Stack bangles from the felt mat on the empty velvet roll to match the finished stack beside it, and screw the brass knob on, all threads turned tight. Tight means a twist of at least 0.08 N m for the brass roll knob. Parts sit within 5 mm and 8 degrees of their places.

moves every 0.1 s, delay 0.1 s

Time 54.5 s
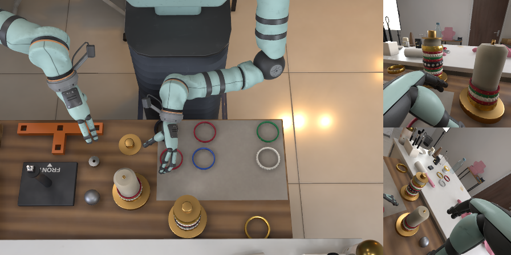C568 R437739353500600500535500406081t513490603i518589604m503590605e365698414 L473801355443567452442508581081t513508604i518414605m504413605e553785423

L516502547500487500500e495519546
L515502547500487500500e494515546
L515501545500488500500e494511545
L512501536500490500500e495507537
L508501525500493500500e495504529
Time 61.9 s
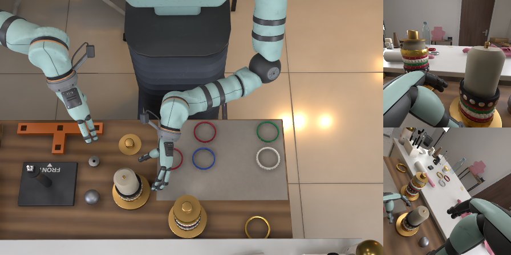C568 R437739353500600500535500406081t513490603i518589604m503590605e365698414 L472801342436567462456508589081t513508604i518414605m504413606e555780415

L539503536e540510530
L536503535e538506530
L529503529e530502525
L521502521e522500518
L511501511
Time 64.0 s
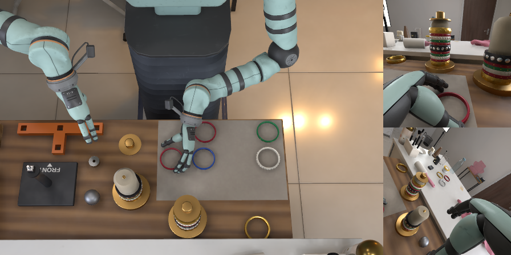C568 R437739353500600500535500406081t513490603i518589604m503590605e365698414 L482814355436566462456508589073t513504605i518419606m504417605e566785427

Lt499497500i500503500m499504500
Lt499497500
Li500502500
Lt500499500m500501500
Lt500494501i500503500m500503500
Lt500489501i500506501m500505500
Lt500488501i500507501
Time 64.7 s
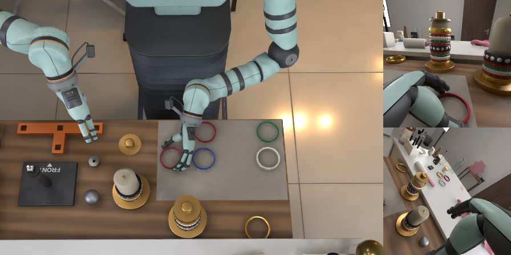C568 R437739353500600500535500406081t513490603i518589604m503590605e365698414 L482814355436566462456508589065t513500605i518424606m504421605e566785427

Lt499489500i500506500m500507500
L501497501
L501487500m500508500
L500475500t499489500i500502500m500511500
L496463497t499492500i500501500m500509500e497496490
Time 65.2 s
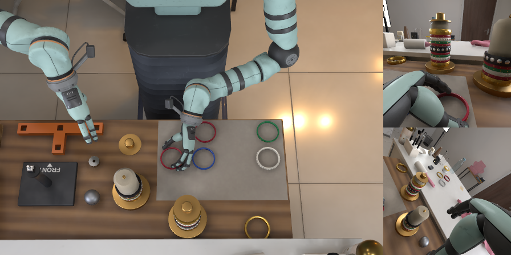C568 R437739353500600500535500406081t513490603i518589604m503590605e365698414 L482811354436567462456508589058t513497605i518431606m504420605e566785427

L492454494t499495500i500498500m500508500e492495484
L489451491t499497500i500496500m500507500e485494481
L486451489t499498500i500495500e479494480
L485451487t500498500m500506500e475492478
L484453486t500494500i500501499m500507499e473490477
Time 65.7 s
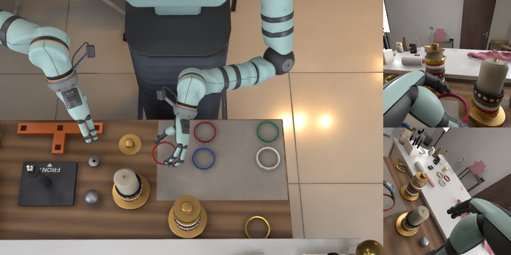C568 R437739353500600500535500406081t513490603i518589604m503590605e365698414 L477786349436567462456508589061t513499605i518428606m503421606e557781416

L478459482t500488500i500504499m500508499e473482469
L472469477t500486500i500505500e474474464
L468482472t500489500i500502500e472474469
L466494470t499494500i500499500m501507500e471476476
L472500476t499497500i500497500m501507500
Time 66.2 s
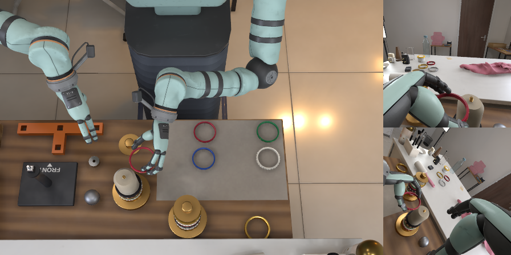C568 R437739353500600500535500406081t513490603i518589604m503590605e365698414 L462770336436567462456508589058t513497605i518432605m503421605e541769400

L481501484t499498500i500496500
L492500492m500506500
Lt499497500i500497500
Lt499497500
hold
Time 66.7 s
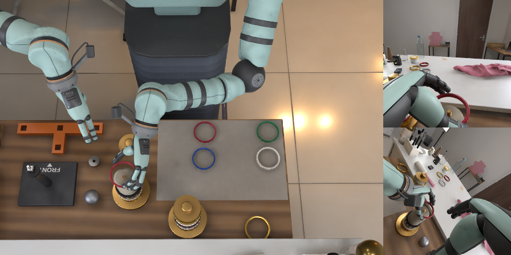C568 R436739353500600500535500406081t513490603i518589604m503590605e365698414 L454771330436567462456508589062t513499604i518428605m503422605e536766398

L501500501m500504500
L500505500t500497501i500499500
L500510499
L501514500
L501516501t500496500
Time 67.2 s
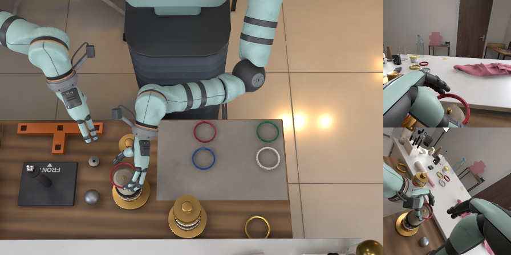C568 R436739353500600500535500406081t513490603i518589604m503590605e365698414 L454774329436566462456508589064t513501604i518426605m503423605e537767399

L501520501t500492500i500503500m501505500e503502501
L501523501t500487500i500506500m501506500
L501525501t500489501i500505500
L501525501t500494501i500502500m500505500
L501519502t500499500i500499500m500502500
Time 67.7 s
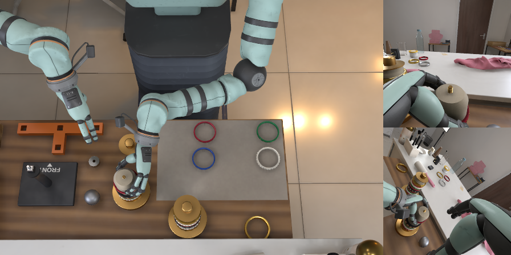C568 R437739353500600500535500406081t513490603i518589604m503590605e365698414 L454787329436566462456509589060t513498605i518429605m504421606e538769401

L501512502t500502500i500498500m500501500
Lt500502500i500498500m500499500
Lt500503500i500497500m500498500
L501498501t500503500i500497500m500497500
Lt500505500i500492500m500495500
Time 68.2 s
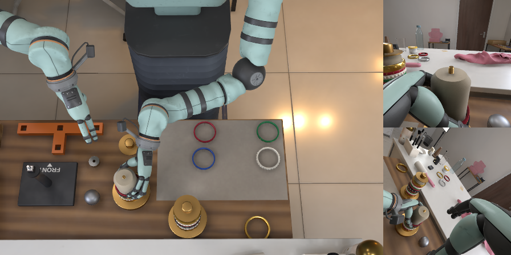C568 R437739353500600500535500406081t513490603i518589604m503590605e365698414 L454792329436566462456508589066t513502605i518425605m504420606e537770402

Lt500506499i500491500m500493499
Li500491500m500495500
Lt500502500
Lt500501500
hold
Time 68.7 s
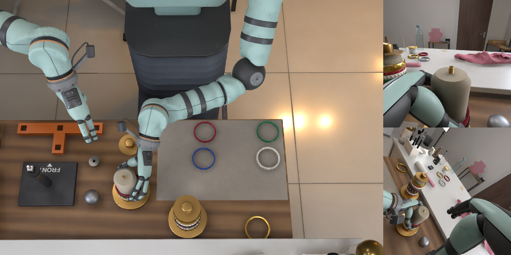C568 R437739353500600500535500406081t513490603i518589604m503590605e365698414 L454792329436566462456508589081t513508604i518414605m504413606e537770402

L503499502
L512502507e512503502
L522504513e523508506
L534506520e533514514
L544508524500499500500e541517520
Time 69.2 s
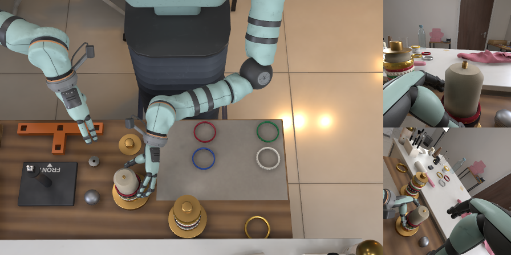C568 R436739353500600500535500406081t513490603i518589604m503590605e365698414 L463795334436566462456508589081t513508604i518414605m504413606e547774405

L548507525500497500500e543514523
L548505525500497500500e542511525
L549503524500497500500e542508527
L549503524500496500500e541505528
L550503524500495500500e541501529
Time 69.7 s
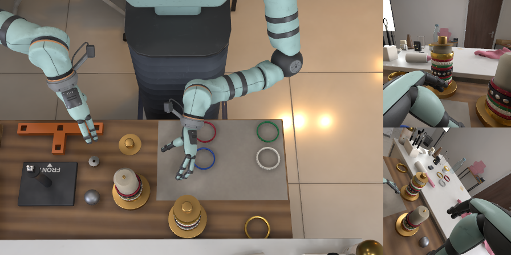C568 R437739353500600500535500406081t513490603i518589604m503590605e365698414 L489798348438566458451509586081t513508604i518414605m504413606e571780420

L550503524500496500500e541497531
L550502524500496500500e540493532
L550503524500496500500e540488532
L549503524500496500500e539484533
L549503524500496500500e537481534
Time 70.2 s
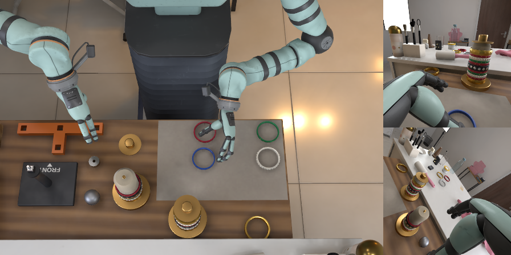C568 R437739353500600500535500406081t513490603i518589604m503590605e365698414 L517800361441566454444508583081t513508604i518414605m504413606e593775438

L549502523500496500500e535476534
L549503523500496500500e530476539
L549503524500496500500e522480548
L549503525500495499500e517480550
L548503524500495499500e512478548
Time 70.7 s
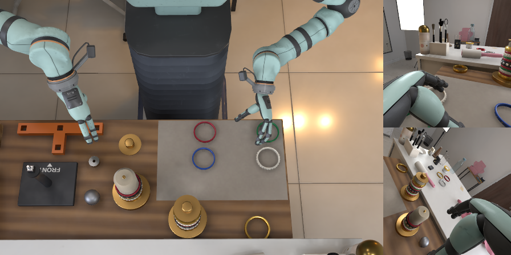C568 R437739353500600500535500406081t513490603i518589604m503590605e365699414 L544802374445567450438508578081t513508604i518414605m504413606e609762462

L546503522500496500500e508478546
L537502518500497500500e503483538
L526501513499497499500e501488525
L514500507e501493512
L504499503500499500500e499499504
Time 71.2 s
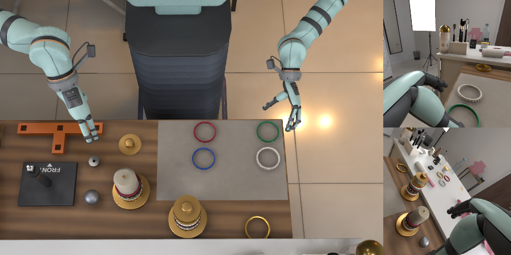C568 R437739353500600500535500406081t513490603i518589604m503590605e365699414 L562803382448567447435509575081t513508604i518414605m504413606e611753479

Le499501501
hold
hold
hold
L499498501
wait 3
L492503494
